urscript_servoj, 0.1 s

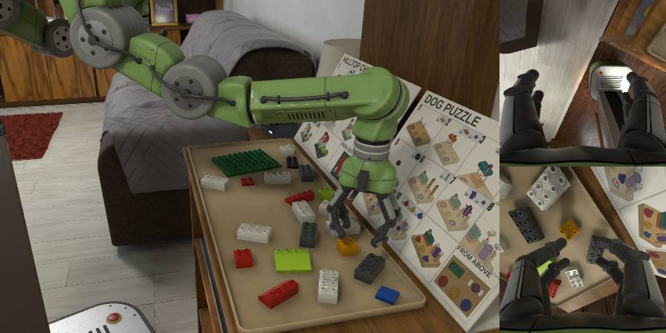R joints 47 19 30 47 139 121 151, 430 -573 73, -1 1 -100, 50 -87 -1, 45, tips 18 -31 147, 18 30 147, -18 30 147, -18 -30 147. L joints 22 -40 87 67 64 -153 132, 392 319 190, 0 0 -100, 0 -100 0, 126, tips 18 74 147, 18 -74 147, -18 -74 147, -18 74 147. Torso joints 738. Base. Camera -147 -1058 523, 52 75 -41, 83 -56 0
servoj([0.8247, 0.3372, 0.5312, 0.8244, 2.4252, 2.1082, 2.6437]) # right
rq_move(164) # right
set_thumb([0.018, -0.031, 0.147]) # right
set_index([0.018, 0.030, 0.147]) # right
set_middle([-0.018, 0.030, 0.147]) # right
set_ring([-0.018, -0.030, 0.147]) # right
servoj([0.3776, -0.6931, 1.5222, 1.1716, 1.1172, -2.6623, 2.3091]) # left
rq_move(0) # left
set_thumb([0.018, 0.074, 0.147]) # left
set_index([0.018, -0.074, 0.147]) # left
set_middle([-0.018, -0.074, 0.147]) # left
set_ring([-0.018, 0.074, 0.147]) # left
set_torso([0.738])
set_base([0.000, 0.000, 0.0000])

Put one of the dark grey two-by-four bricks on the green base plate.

servoj([0.8711, 0.4253, 0.4493, 0.7894, 2.4581, 2.0419, 2.8035]) # right
rq_move(163) # right
servoj([0.3777, -0.6918, 1.5215, 1.1707, 1.1162, -2.6628, 2.3087]) # left
set_base([0.000, 0.000, 0.0001])
